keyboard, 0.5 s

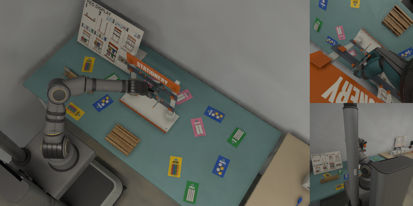R 77 1370 740, 70 31 64, -18 95 -25, 13, tips 13 23 104, 13 59 105, 5 37 54. Base. Camera 2453, 3 90 43, 100 -4 0

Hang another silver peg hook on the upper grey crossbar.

> a1 f12 s1 x13
